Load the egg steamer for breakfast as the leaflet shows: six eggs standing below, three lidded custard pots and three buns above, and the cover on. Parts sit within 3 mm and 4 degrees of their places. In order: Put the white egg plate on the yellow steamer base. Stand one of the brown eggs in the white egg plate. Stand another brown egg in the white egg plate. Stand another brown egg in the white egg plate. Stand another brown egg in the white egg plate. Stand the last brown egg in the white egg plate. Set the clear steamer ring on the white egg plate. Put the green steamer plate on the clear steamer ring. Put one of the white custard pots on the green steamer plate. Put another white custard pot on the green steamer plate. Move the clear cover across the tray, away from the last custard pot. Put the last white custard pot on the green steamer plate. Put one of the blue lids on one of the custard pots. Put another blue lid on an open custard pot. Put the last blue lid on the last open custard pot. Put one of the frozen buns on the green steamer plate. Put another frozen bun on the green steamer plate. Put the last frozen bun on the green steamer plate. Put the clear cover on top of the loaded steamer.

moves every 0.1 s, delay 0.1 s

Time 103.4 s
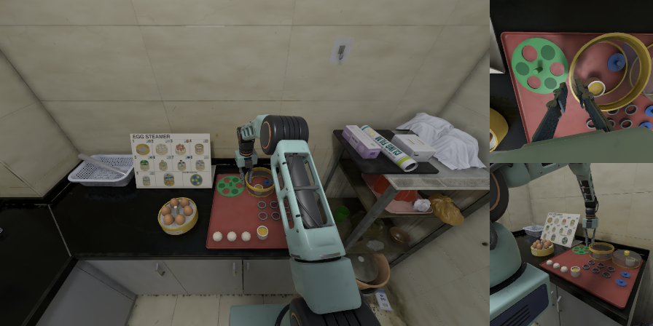C542 R503672411501600500596499528020e523558338

hold
hold
hold
hold
hold
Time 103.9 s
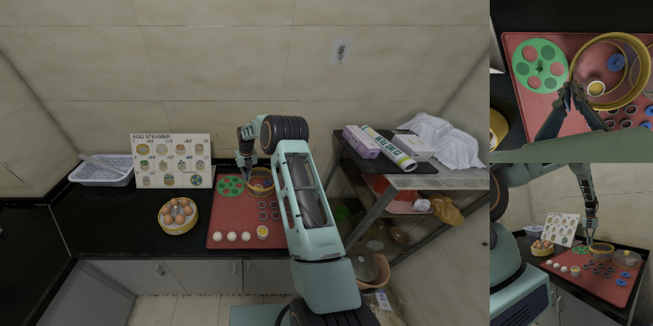C542 R502671411501600500596499528005e523558338

R500498500
R500493500
R500482500
R500470500
R499465499
R496465498
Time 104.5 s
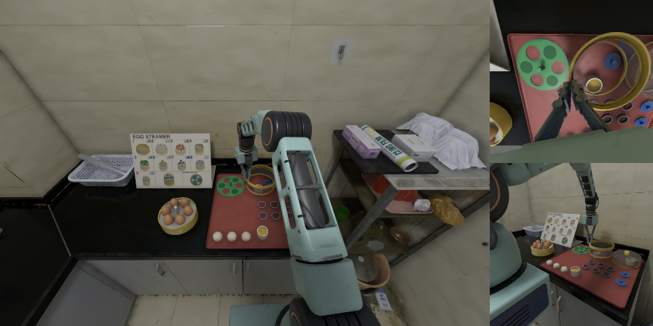C542 R502664411500600500596500528004e524554336

R487469494500500500500
R473476487
R462483481500500500500
R456487477
R455489477
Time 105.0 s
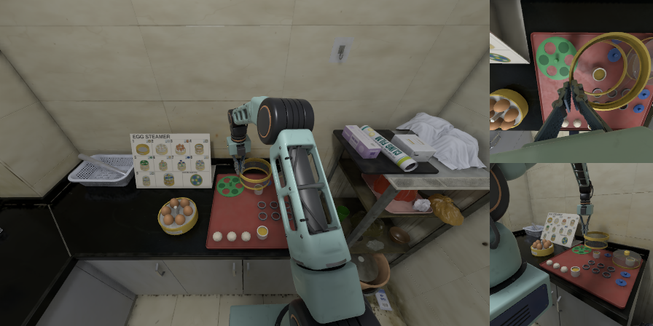C542 R489649404500600501596500528004e518543328

R455491477499500501500
R454493476
R455494477500500501500
R454494476500500501500
R454495476
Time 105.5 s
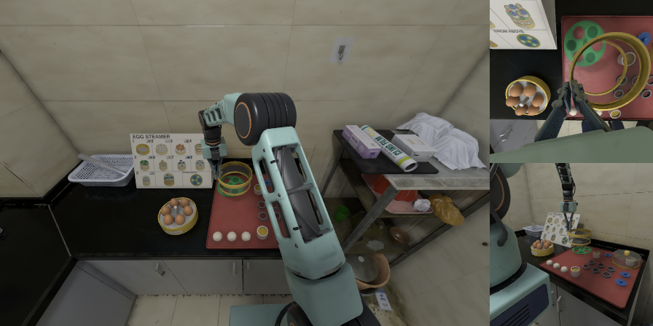C542 R467645393498600500596502528004e509540323

R454496477500500501500
R454496476
R453497476500500501500
R452497476
R453498476500500501500
